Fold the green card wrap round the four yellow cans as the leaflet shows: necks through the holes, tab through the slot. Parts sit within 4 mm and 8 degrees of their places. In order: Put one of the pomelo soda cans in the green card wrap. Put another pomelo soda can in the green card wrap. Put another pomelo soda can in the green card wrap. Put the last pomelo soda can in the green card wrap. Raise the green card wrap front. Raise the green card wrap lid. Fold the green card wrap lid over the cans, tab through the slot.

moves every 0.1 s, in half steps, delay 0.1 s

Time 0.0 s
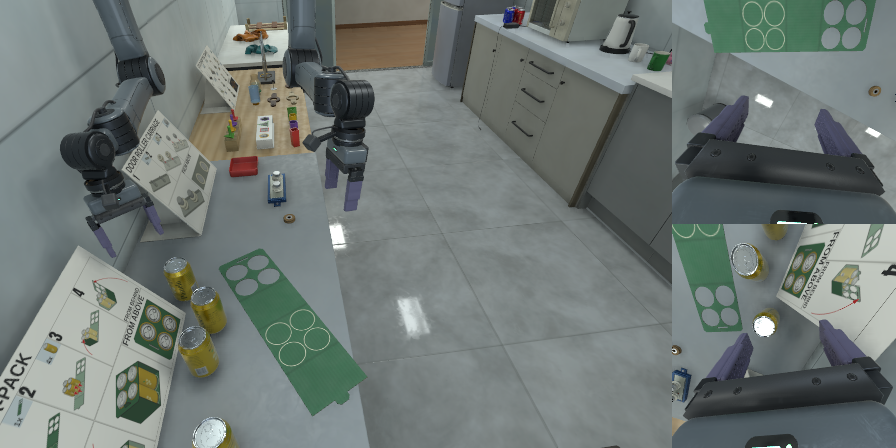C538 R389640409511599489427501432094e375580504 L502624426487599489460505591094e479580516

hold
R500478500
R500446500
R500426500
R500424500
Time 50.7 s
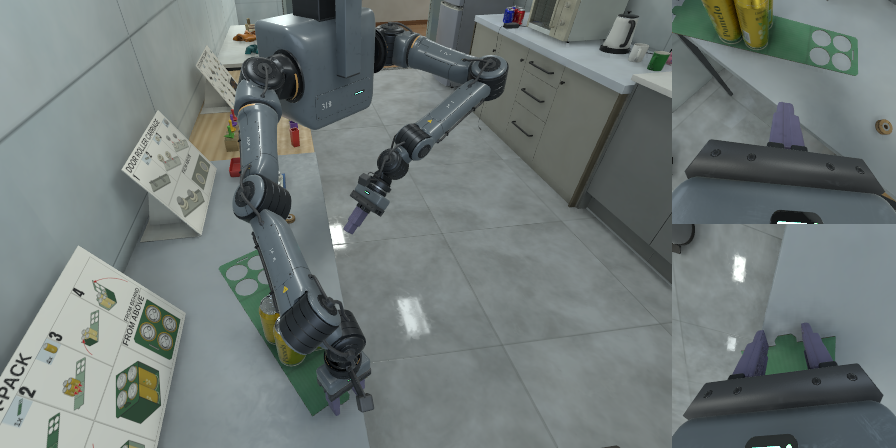C538 R503696345503600495418500443048e462614409 L507669449443571458440500580000e606590515

Re501480492
Re501482492
Re501480492
Re501480492
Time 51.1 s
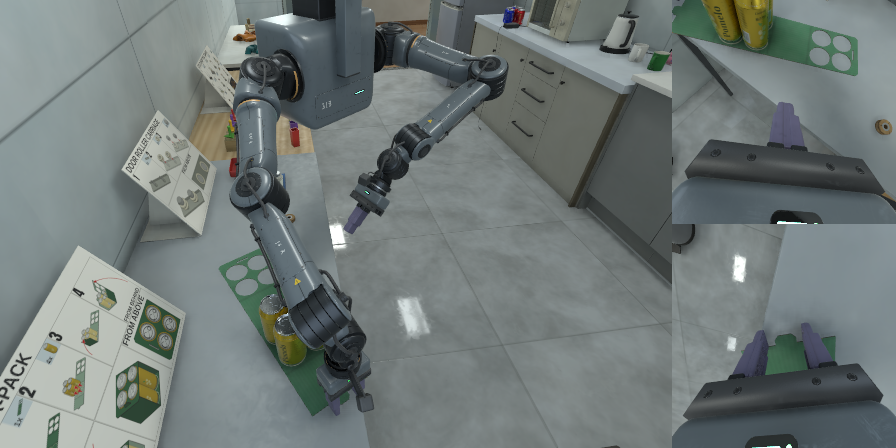C538 R503696345503600496418500443048e462609407 L507669449443571458440500580000e606590515

Re500480493
hold
Re501488494
hold
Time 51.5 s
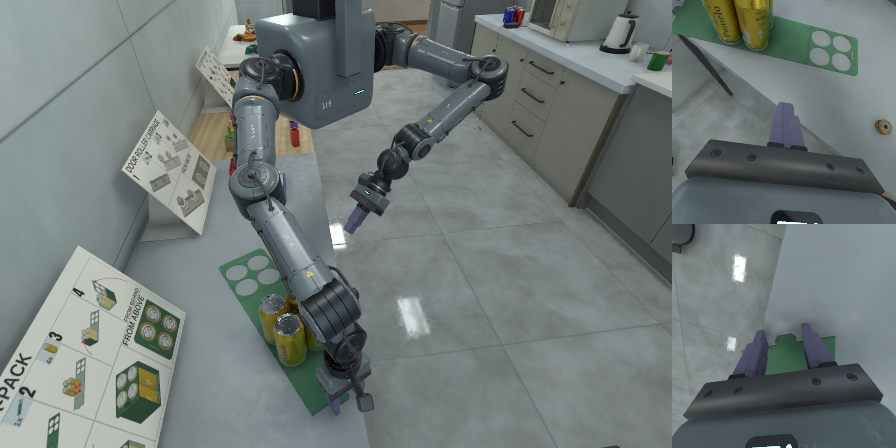C538 R503696345503600496418500443048e462605406 L507669449443571458440500580000e606590515

hold
hold
hold
R498508501
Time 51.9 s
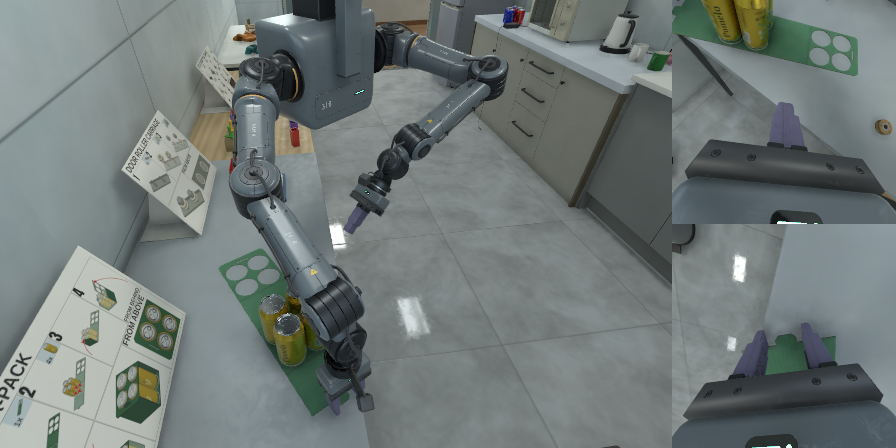C538 R503696345503600496418500443048e462604406 L507669449443571458440500580000e606590515

R498512501
R498512501
R500508500
hold
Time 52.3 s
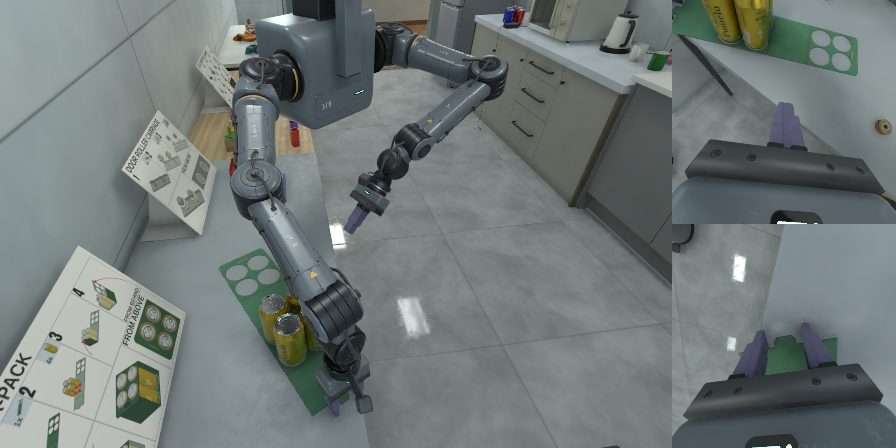C538 R502698346503600496418500443048e462605406 L507669449443571458440500580000e606590515

hold
hold
R502504499500498500496
hold
hold
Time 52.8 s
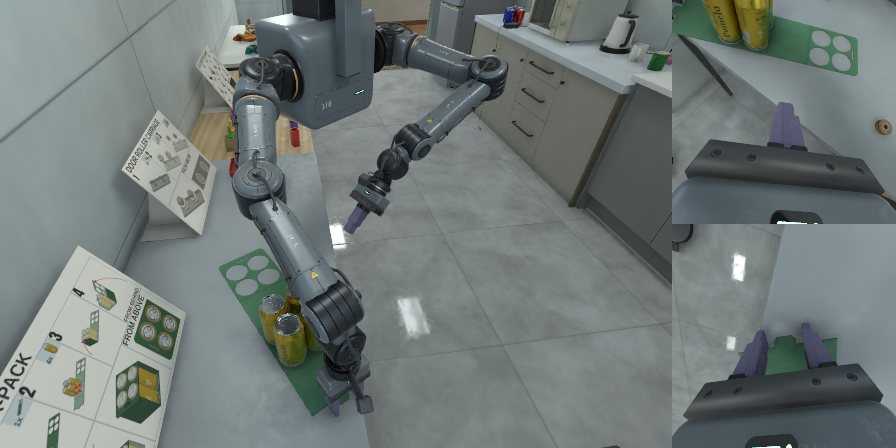C538 R502698346503600496418500443048e463605406 L507669449443571458440500580000e606590515

hold
hold
R500504500500500500496
hold
